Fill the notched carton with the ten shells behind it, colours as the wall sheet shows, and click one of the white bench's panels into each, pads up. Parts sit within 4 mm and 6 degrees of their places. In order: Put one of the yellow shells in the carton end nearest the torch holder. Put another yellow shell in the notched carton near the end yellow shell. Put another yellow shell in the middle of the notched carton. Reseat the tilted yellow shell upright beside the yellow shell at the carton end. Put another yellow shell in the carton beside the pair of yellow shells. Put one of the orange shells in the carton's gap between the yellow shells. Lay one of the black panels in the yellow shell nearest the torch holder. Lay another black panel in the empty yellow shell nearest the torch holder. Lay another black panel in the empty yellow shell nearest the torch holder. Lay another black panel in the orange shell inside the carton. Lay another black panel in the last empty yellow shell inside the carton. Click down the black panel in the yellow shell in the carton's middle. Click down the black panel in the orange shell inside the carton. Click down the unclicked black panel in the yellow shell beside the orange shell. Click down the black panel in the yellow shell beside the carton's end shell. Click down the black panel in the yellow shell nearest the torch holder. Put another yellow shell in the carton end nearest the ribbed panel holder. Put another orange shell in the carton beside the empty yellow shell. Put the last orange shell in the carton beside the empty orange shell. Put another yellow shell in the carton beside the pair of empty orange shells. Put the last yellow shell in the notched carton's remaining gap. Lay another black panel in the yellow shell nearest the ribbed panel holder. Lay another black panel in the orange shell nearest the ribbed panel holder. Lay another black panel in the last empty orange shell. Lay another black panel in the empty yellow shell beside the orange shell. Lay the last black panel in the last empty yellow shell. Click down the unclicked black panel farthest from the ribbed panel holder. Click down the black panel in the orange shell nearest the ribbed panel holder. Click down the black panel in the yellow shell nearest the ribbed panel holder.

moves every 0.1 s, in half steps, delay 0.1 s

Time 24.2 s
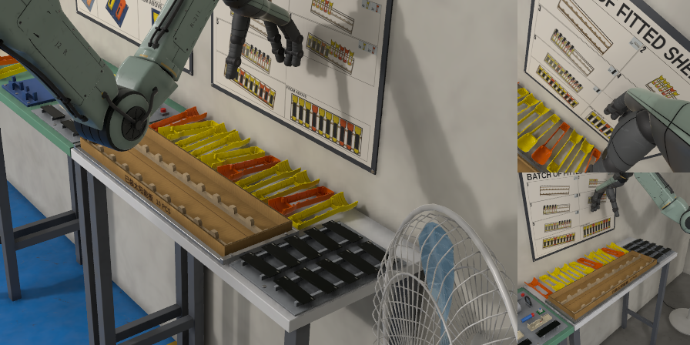C528 R504648651500600500575500566115t519487648i527625649m505626650r484626645e444643572

hold
Rm500498500
Ri497500500m500477498r500488501
Ri495500500m501448482r500451492
Ri493500499m502436455r502430465
Rm502454450r503441438
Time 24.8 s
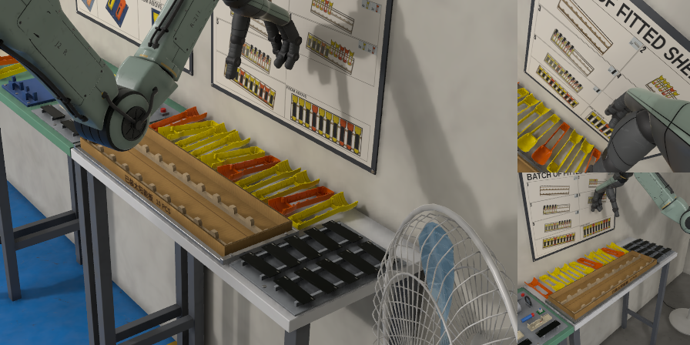C528 R504648651500600500575500566091t519487648i522623649m506572630r483575635e444643572

Rm502481465r504473445
hold
Rm500498492r500500491
Rm500499494
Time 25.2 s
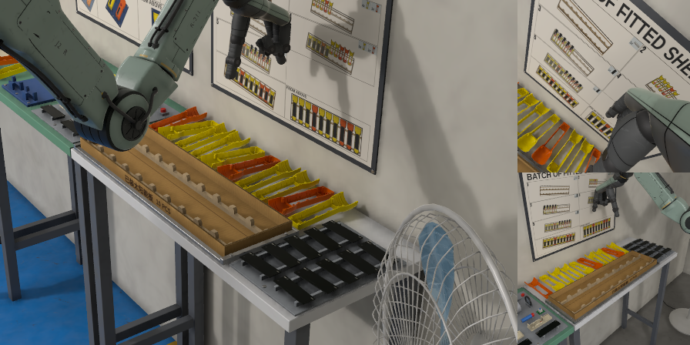C528 R504648651500600500575500566081t520487647i520621650m508553594r487548580e444643572

Rm500500496
Re498496496
R500502500e496492494
Re493488490
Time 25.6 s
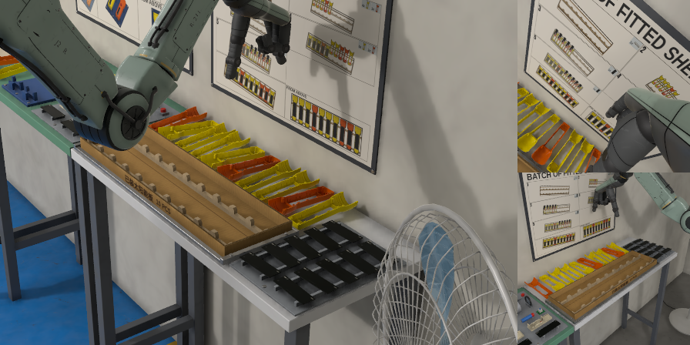C528 R504649651500600500575500566080t520487647i520621650m508553590r487548580e443642571

Re491484489
Re491478487
Re489476487
Re489474485
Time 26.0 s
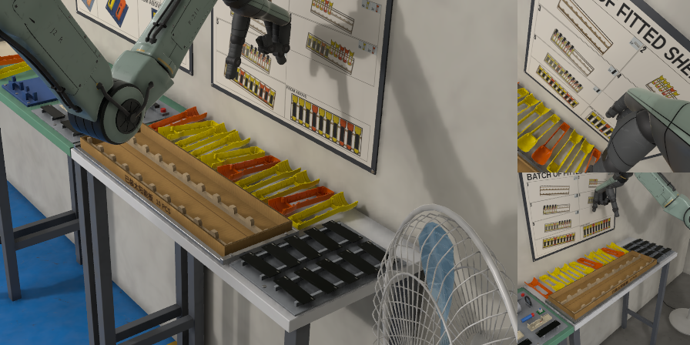C528 R504649651500600500575500566080t520487647i520621650m508553590r487548580e441638569

Re489472485
Re489470485
Re489470485
Re489470487
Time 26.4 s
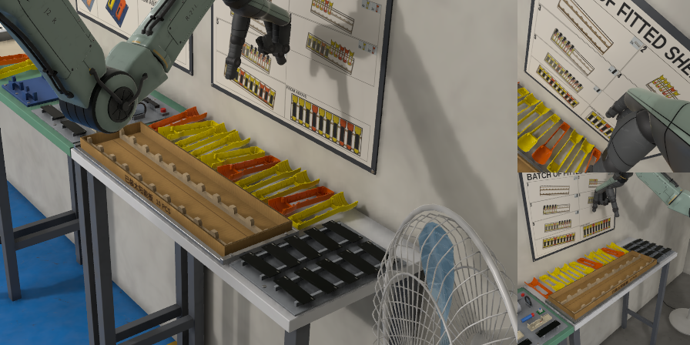C528 R504649651500600500575500567080t520487647i520621650m508553590r487548580e439631566

Re491472487
Re491474489
R500498500e493476490
Re493480492
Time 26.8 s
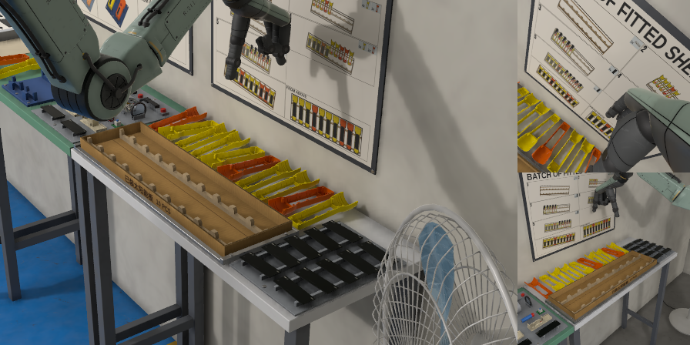C528 R504649651500600500575500567080t520487647i520621650m508553590r487548580e437625564

Re496484494
hold
hold
hold
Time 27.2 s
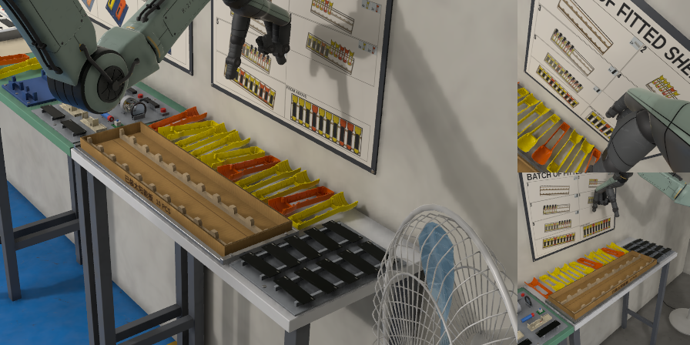C528 R504649651500600500575500566080t520487647i520621650m508553590r487548580e437623563

hold
R499504480500498500500t500502500i500499500
R499512456500494498500t500505501i500495500
R499522428500490496500t500508501i500493500
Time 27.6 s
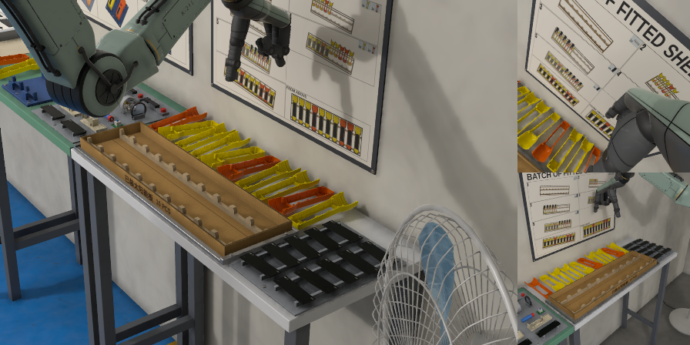C528 R504650646501600500573500568075t520490648i520615651m508553590r487548580e435625559

R498528406498488496500t500510501i500494499
R499534392498486496500t500511500
R499536388498484496500t500511500i500495499
R499538386498484496500t500510500i500493500
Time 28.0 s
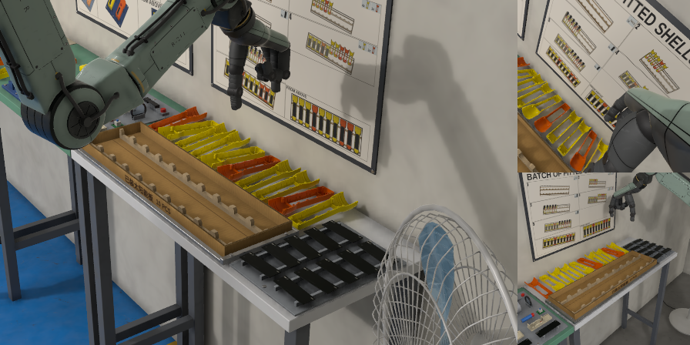C528 R503657624504600499565498576058t520503649i520608650m508553590r487548580e427632542

R499538386498486496500t500510500i500491500
R499538386498486496500t500511500i500490500
R499538386498484496500t500510500i500490500
R499536386498484496500t500510500i500489500
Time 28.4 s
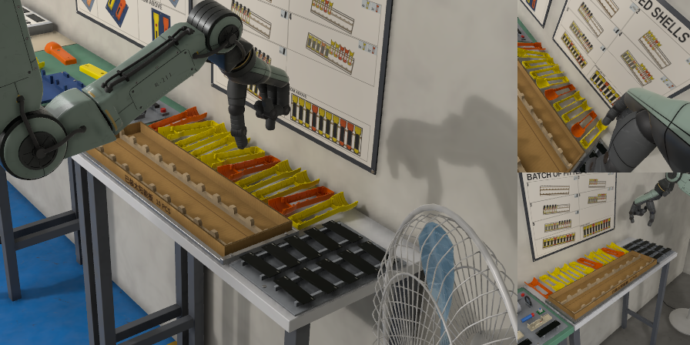C528 R503665598508600499556496583039t520516649i520596650m508553590r487548580e416635528

R499538386498486496500t500509500i500489500
R499538386498486496500t500509500i500489500
R499538386498484496500t500509500i501489500
R499536388498484496500t500510500i501489500
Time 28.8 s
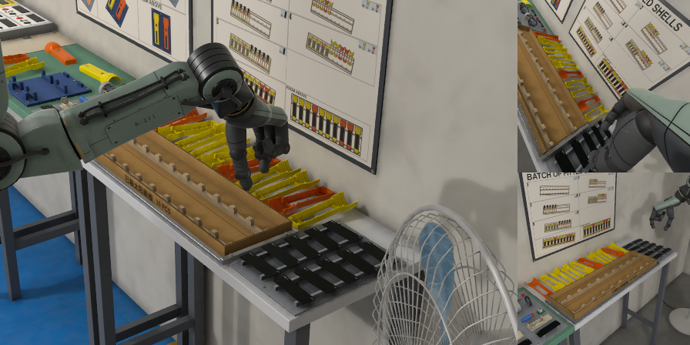C528 R503673573511599501546494589022t520527649i520582650m508553590r487548580e405635523

R499536390498486496500t500510500i500493500
R499536392498486496500t500511500i500494500
R499536392498486496500t500504499i501493499
R499536394496486496500t500499500i500498500
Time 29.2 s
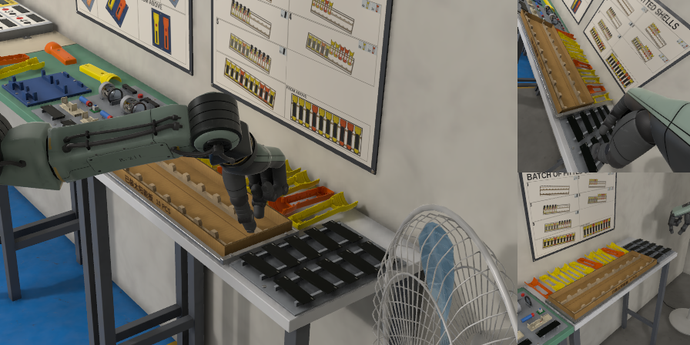C528 R502681549515599503535492593005t520538649i521573650m508553590r487548580e402635524

R502534400496488496500t500501500i500499500
R501526422498490498500t500509498i501491497m500500499r500500499
R501516448498492500500t502525491i504475490m500500496r500500497
R500508474t500501500i500502500m500499500r500500501
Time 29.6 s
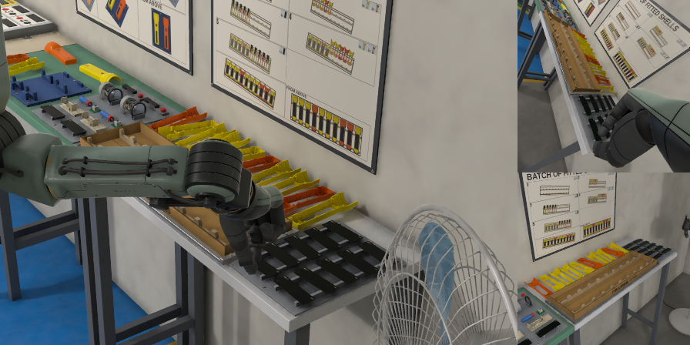C528 R502686532518598504527491596000t520547646i523562647m508553588r487548578e406635524

R501504492t500496501i499506502m500500499r500501500
Ri499506502m500500498r500501498
Rt500496502i499505502m500500501r500500501
Rm500500502
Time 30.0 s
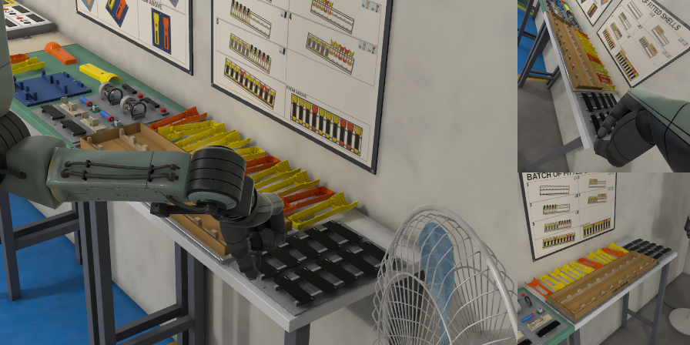C528 R502687531517598503527492596000t520542648i522569649m508552587r487549578e407635524

B500500503
Ri500501500 B500500510
B500500519
B500500527
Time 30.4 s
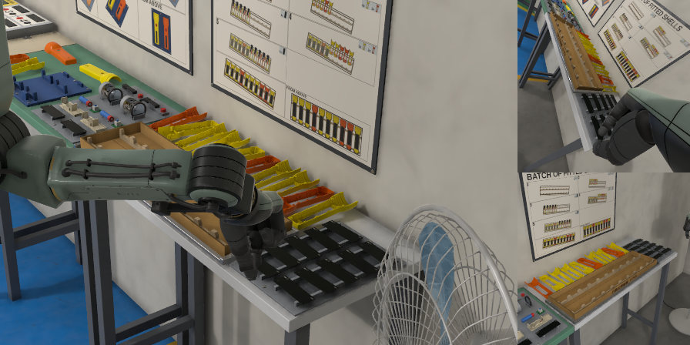C528 R502687534517598504524492597003t520540649i521572650m508553589r487548580e407635524

B500500535
B500500542
B500500548
R498500502 B500500553
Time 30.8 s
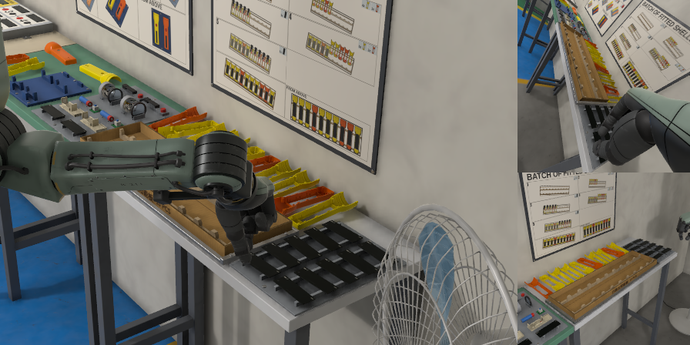C528 R498687547516598506512492599003t520540649i521572650m508553589r487548580e405635526

B500500558
B500500562
B500500565
B500500566
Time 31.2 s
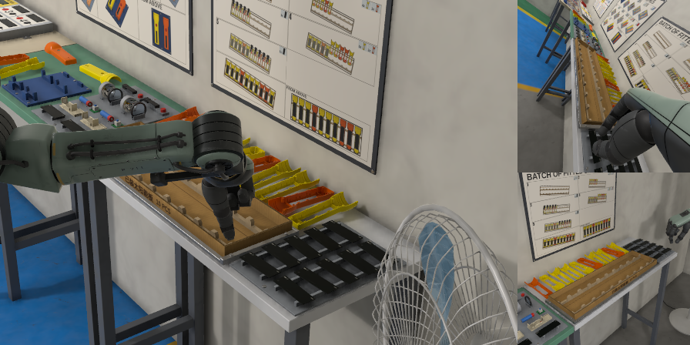C528 R489687566515598509494492600003t520540649i521572650m508553589r487548580e402635528

B500500566
B500500565
B500500563
B500500560
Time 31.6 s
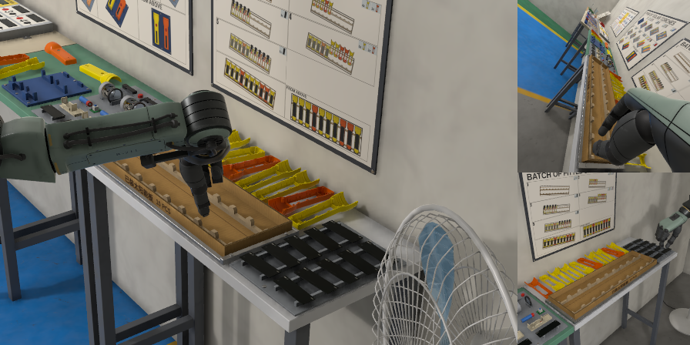C528 R476687584513598511474492596003t520540649i521572650m508553589r487548580e398635529

B500500557
B500500552
B500500546
B500500539
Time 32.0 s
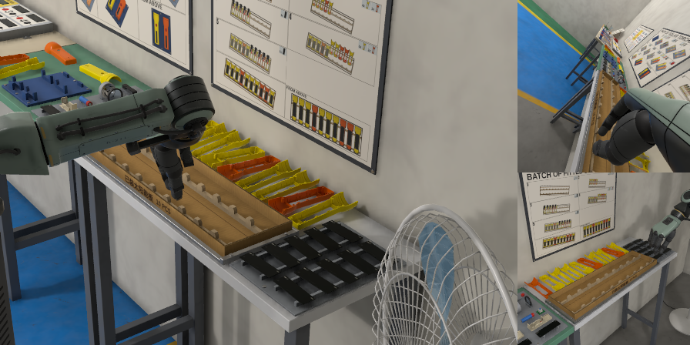C528 R463687597511598513459492591003t520540649i521572650m508553589r487548580e395635530

B500500532
R502500500 B500500525
B500500516
R502498498 B500500507
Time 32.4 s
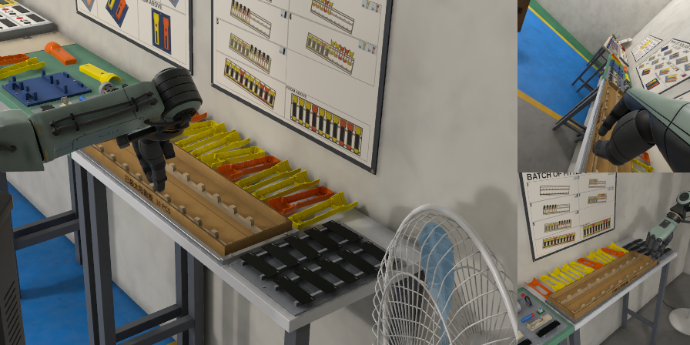C528 R456687602510598514452492587003t520540649i521572650m508553589r487548580e393635530

B504500499
B513500490
R500502502 B524500481
B534499472
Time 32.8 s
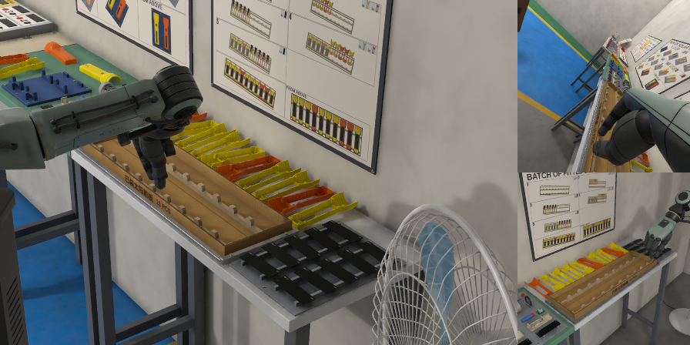C528 R459686605511598515454492588003t520540649i521572650m508553589r487548580e394635535

B543499465
R502502504 B550498461
B555498458
R502500500 B557498457
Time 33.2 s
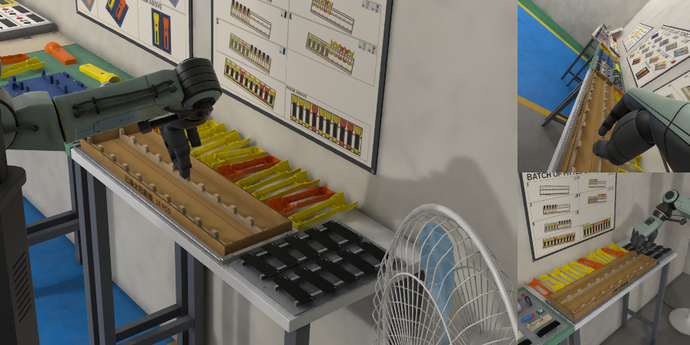C528 R472687618512598513465492593003t520540649i521572650m508553589r487548580e400635556

B556498458
B552498459
B547498464
B540499470
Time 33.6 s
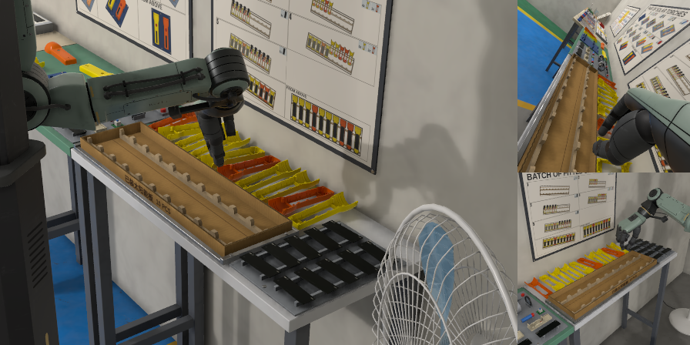C528 R488687631513598511476492597003t520540649i521572650m508553589r487548580e408635578

B530499478
B519499485
R496498498
hold
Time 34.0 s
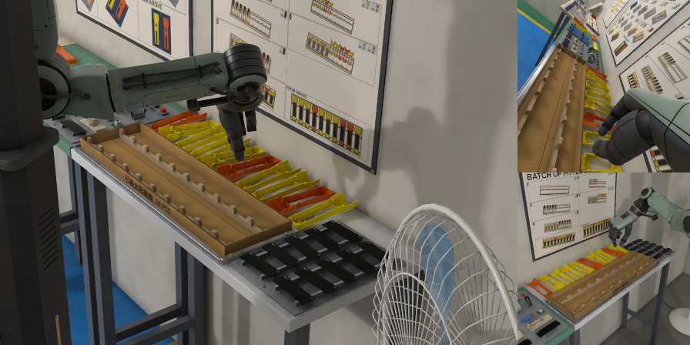C528 R494687635514599510481493598003t520540649i521572650m508553589r487548580e412635586

hold
hold
hold
hold
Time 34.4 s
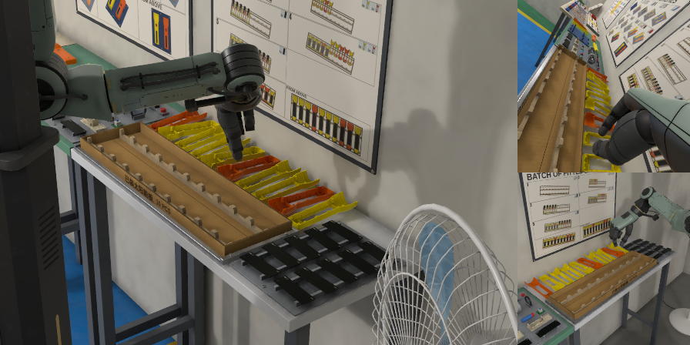C528 R494687635514598511481492598003t520540649i521572650m508553589r487548580e412635586

hold
hold
R511508511500494500500
R526520530502488498500
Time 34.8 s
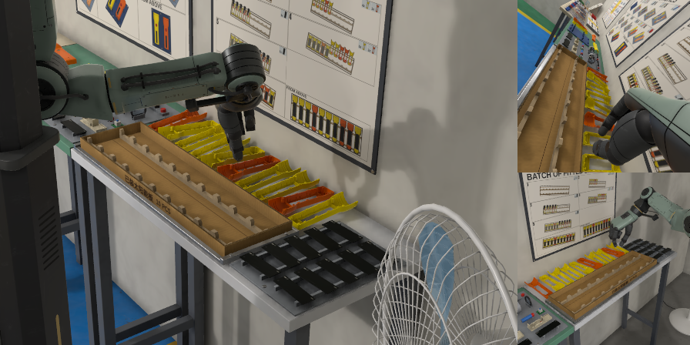C528 R494688636514598511479492598003t520540649i521572650m508553589r487548580e414635586

R543532551502480498500
R556542563502472498500
R558544562502472498500
R552542559504474498500
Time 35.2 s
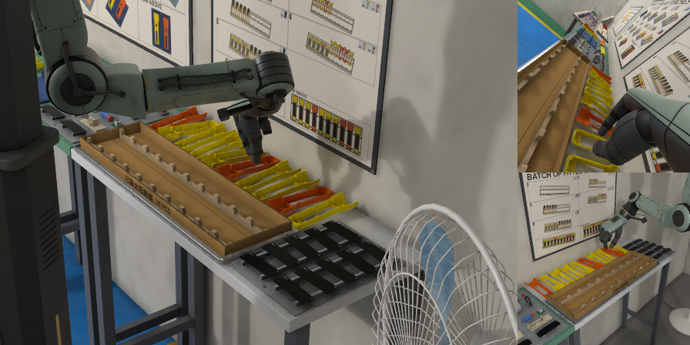C528 R505696648513598514462492592003t520540649i521572650m508553589r487548580e432633591

R537538544504480498500
R520534525502490498500
R507524510502496498500
hold
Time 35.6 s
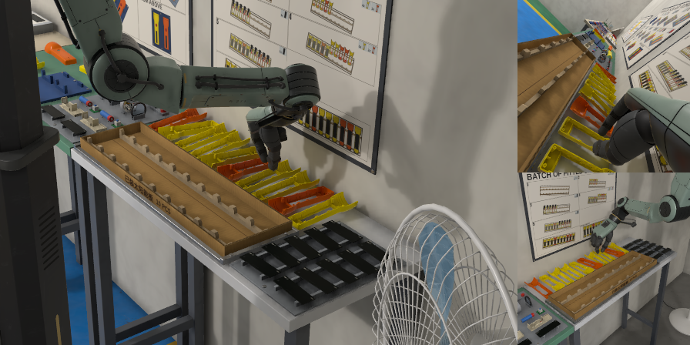C528 R511704655512598517453491588003t520540649i521572650m508553589r487548580e443630595

hold
hold
R502522500
R502542502
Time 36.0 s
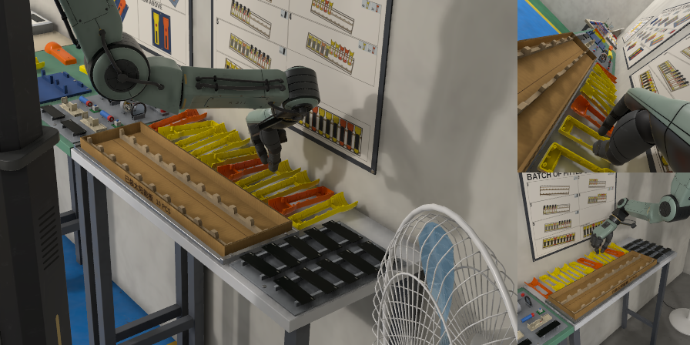C528 R511706655512598518452490587003t520540649i521572650m508553589r487548580e444630596

R500544502
R500538502
R500522500
R500506500
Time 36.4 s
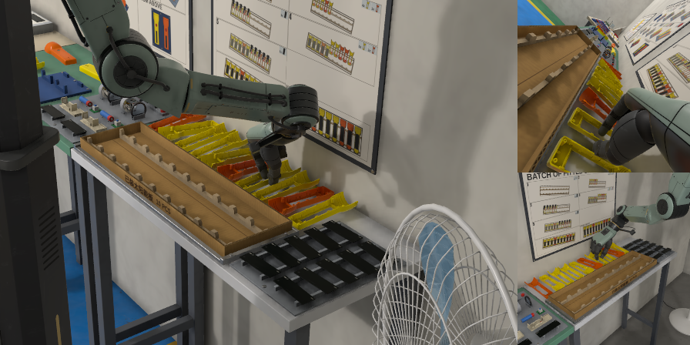C528 R511714655512598517453490588003t520540649i521572650m508553589r487548580e447629597

hold
R498500500
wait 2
Rt500505499i500497500
Rt500507499i501495500
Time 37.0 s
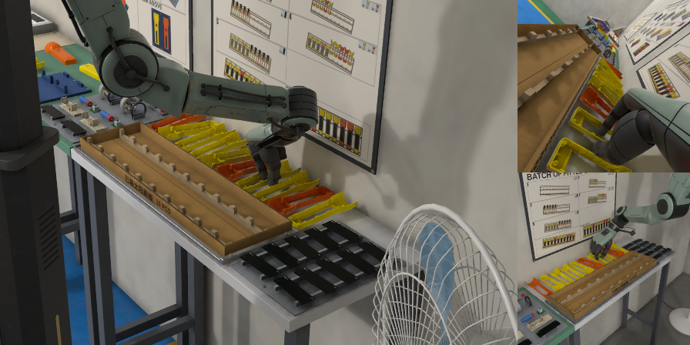C528 R511714655513598517453490588003t520540649i521572650m508553589r487548580e446629596

Rt500506500
Rt500504500i501495500
Rt500504500i500495500
Rt500501500i500497500
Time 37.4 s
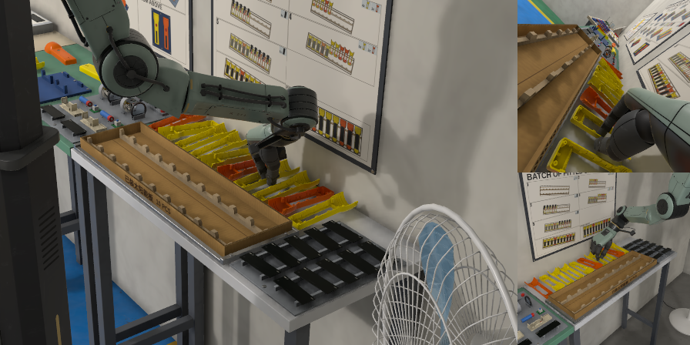C528 R511714655512598517453490588000t520547649i522566651m508553589r487548580e446629596

Rt500504498i500496498m500500499r500500498
Rt500508497i501493497m500500496r500500496
R500490500t501508497i501494497
R500470500t501508498i501493498m500500496r500500496
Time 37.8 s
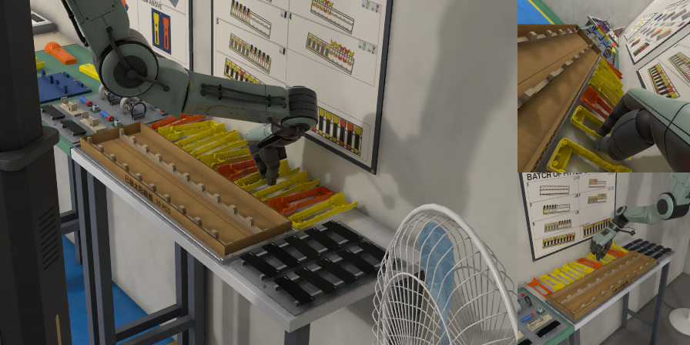C528 R511713655512598517453490588000t519548648i522565650m508553586r487548577e446629596

R494448502m500500496r500500497
R481434509498500502500t501507498m500500496r500500497
R455444523m500500496r500500497
R422472539498498502500
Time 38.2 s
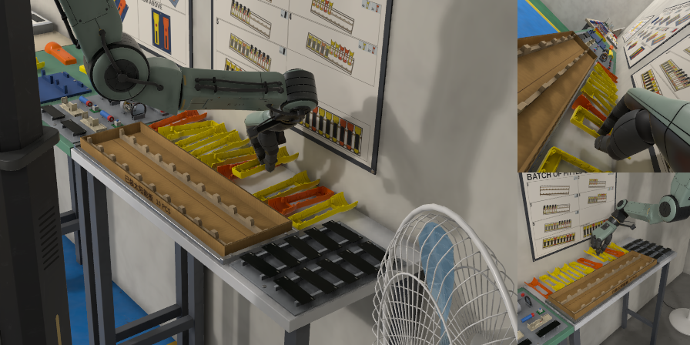C528 R508702657512598517453491588000t520548648i522565650m508553582r487548573e439632595

R401492550m500500496r500501497
R393500553498500504500
R393502551m500501497r500501497
R395500551500498504500
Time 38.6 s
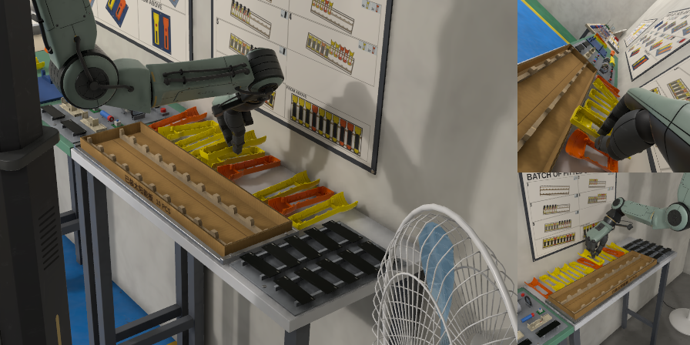C528 R487700667511598515452492588000t520548648i522565650m508553577r487549570e424635592

R395500553r500501498
R395500553500500504500
R393502553m500500499r499502499
R393502553500498504500
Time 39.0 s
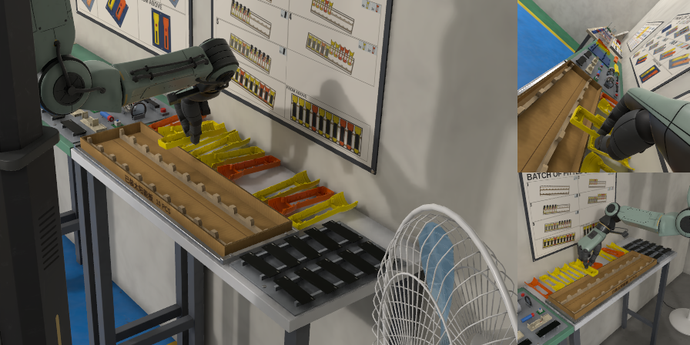C528 R464700679509599513452492588000t520548648i522565650m508554576r487551568e415635588

R393500551
R395500551
R399502551500500504500
R403504548
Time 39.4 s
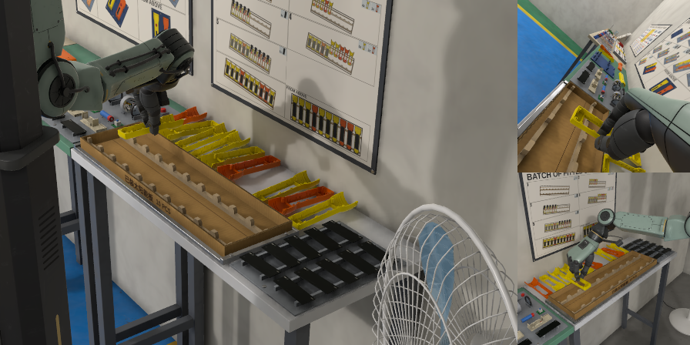C528 R441700690508599512452493587000t520548648i522565650m508554576r486552567e413635585

R424510537
R453520523502498504500
R479520511
hold
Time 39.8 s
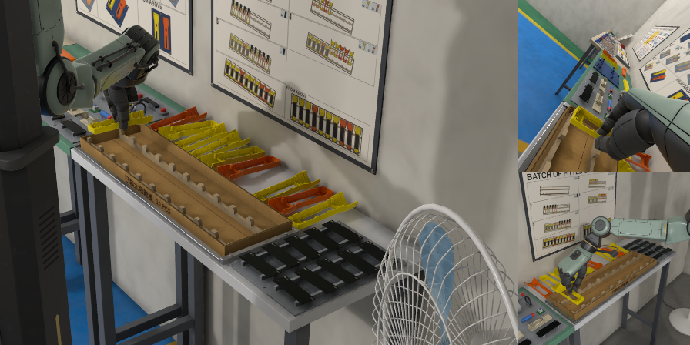C528 R427703697506599512451492587000t520548648i522565650m508554576r486552567e413635587

R500502500
hold
hold
R502506498506500506500
